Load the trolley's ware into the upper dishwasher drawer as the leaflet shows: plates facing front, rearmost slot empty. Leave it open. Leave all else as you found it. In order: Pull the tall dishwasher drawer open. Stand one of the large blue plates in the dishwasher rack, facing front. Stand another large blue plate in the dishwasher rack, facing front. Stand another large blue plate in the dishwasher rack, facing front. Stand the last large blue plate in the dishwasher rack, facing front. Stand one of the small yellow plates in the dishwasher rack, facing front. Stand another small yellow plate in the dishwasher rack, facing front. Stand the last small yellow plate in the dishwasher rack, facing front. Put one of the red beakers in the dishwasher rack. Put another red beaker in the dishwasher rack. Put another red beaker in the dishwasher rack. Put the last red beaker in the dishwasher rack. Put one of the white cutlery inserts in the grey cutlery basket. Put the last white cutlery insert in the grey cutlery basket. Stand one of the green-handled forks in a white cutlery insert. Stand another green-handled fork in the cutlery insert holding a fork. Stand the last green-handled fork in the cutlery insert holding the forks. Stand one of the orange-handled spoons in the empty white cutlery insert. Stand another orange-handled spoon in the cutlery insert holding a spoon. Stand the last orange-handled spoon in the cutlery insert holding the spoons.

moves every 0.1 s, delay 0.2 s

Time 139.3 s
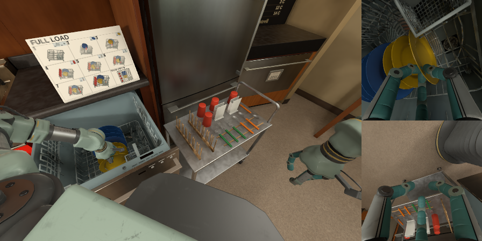C549 R599620293500600500406500534033t500475646i522512646m479512647e640560235 L399680341490598518550520416002t500511645i507496644m493496644e374565302 E520548

Lt500504500i504499500m496499500
Lt500505500i507497501m494497501
Lt500504501i507496502m494496502
Lt500503501m495497502
Li504498502m496498502
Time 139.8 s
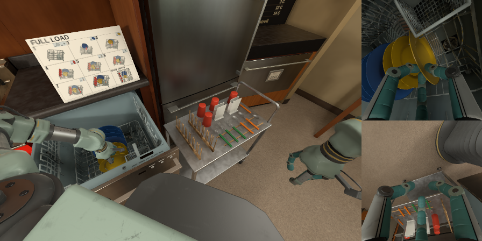C549 R599620293500600500406500534033t500475646i522512646m479512647e640560235 L399680341490598518550520416011t500516646i511494644m489494644e374565302 E520548

Lt500502500
L500491499t500501500i502499501
L500477499m499499500
L501461499
L501450498
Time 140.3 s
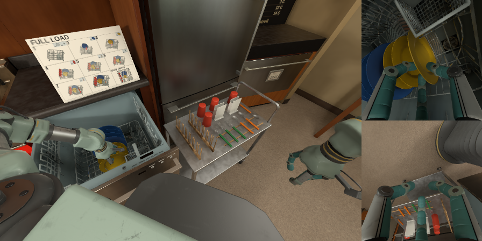C549 R599620293500600500406500534033t500475646i522512646m479512647e640560235 L399678341489598517550520416023t500520646i517491647m484491647e374565302 E520548

L502443497
L502439496
L503436496
L504435497
L512439501500502500500t500509500i507495500m493496500
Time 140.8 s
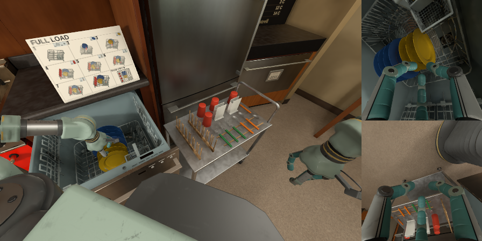C549 R599620293500600500406500534033t500475646i522512646m479512647e640560235 L400655341490598518550521416024t500520647i517490647m483490647e367558290 E520548

L524446507500505500500t500517500i514491500m485492500
L539460515501509500500t500523500i520488500m479488500
L550474522501512500500t500517500i516491500
L556486526501514500500
L558491527501514500500e529498555
